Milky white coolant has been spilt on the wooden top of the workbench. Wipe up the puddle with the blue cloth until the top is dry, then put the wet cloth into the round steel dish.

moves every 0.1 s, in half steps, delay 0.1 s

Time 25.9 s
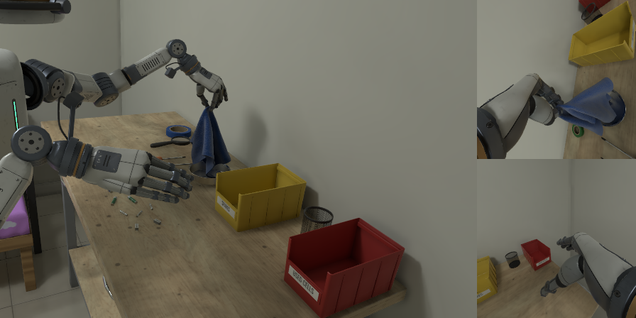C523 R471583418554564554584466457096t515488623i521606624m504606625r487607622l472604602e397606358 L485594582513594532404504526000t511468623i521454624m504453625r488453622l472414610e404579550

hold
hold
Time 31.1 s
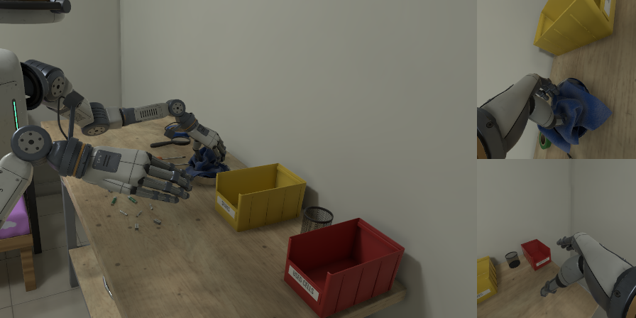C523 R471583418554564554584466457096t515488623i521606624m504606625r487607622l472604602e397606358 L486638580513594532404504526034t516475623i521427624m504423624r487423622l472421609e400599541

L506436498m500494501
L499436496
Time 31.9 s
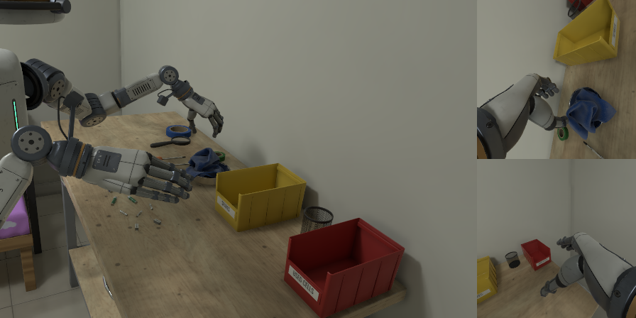C523 R471583418554564554584466457096t515488623i521606624m504606625r487607622l472604602e397606358 L479610573513594533404504526057t515489624i521418625m504417625r487416622l472415609e395594545

L473462480
L482476485
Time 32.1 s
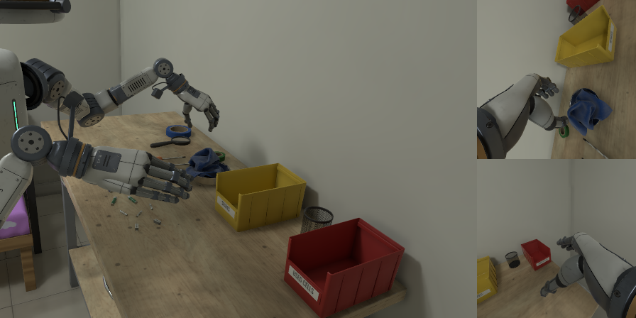C523 R471583418554564554584466457096t515488623i521606624m504606625r487607622l472604602e397606358 L477606571513594533404504526057t515489624i521418625m504417625r487416622l472415609e394594545

L491488494
hold
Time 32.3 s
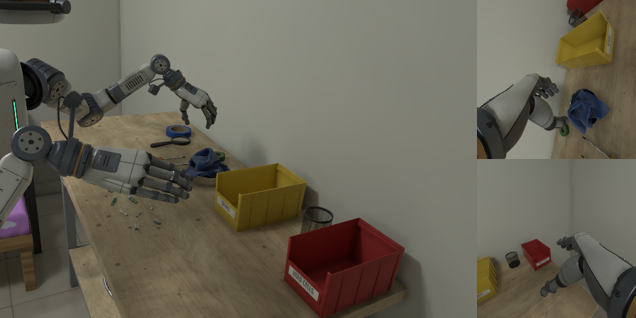C523 R471583418554564554584466457096t515488623i521606624m504606625r487607622l472604602e397606358 L475604570513594533404504526057t515489624i521418625m504417625r487416622l472415609e394594545

L500500500
hold
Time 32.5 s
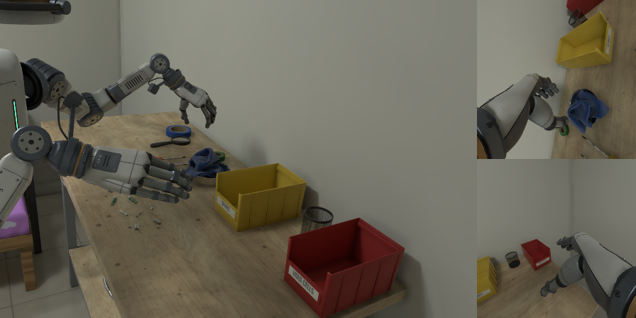C523 R471583418554564554584466457096t515488623i521606624m504606625r487607622l472604602e397606358 L475604570513594532404504526057t515489624i521418625m504417625r487416622l472415609e394594545

hold
hold
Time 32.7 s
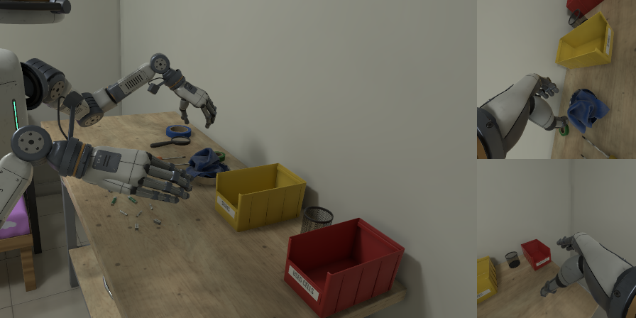C523 R471583418554564554584466457096t515488623i521606624m504606625r487607622l472604602e397606358 L475604570513594532404504526057t515489624i521418625m504417625r487416622l472415609e394594545

hold
hold
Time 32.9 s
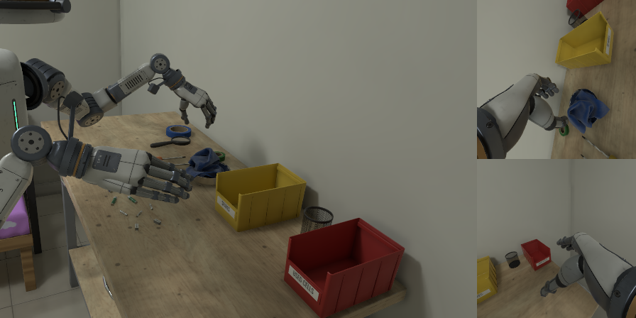C523 R471583418554564554584466457096t515488623i521606624m504606625r487607622l472604602e397606358 L475604570513594532404504526057t515489624i521418625m504417625r487416622l472415609e394594545

hold
hold
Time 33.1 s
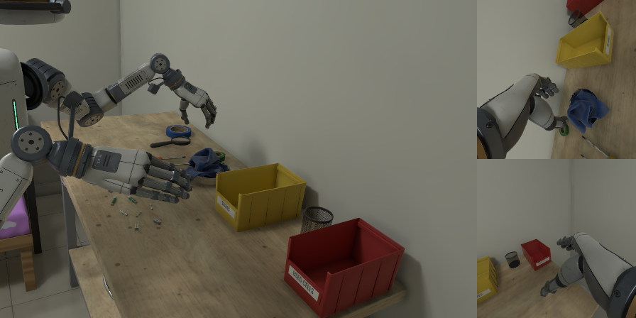C523 R471583418554564554584466457096t515488623i521606624m504606625r487607622l472604602e397606358 L475604570513594532404504526057t515489624i521418625m504417625r487416622l472415609e394594545

hold
hold
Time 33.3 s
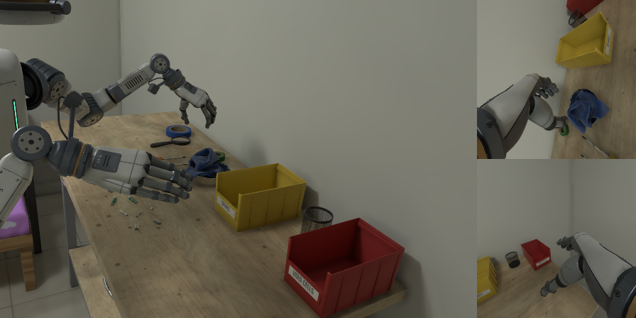C523 R471583418554564554584466457096t515488623i521606624m504606625r487607622l472604602e397606358 L475604570513594532404504526057t515489624i521418625m504417625r487416622l472415609e394594545

hold
hold
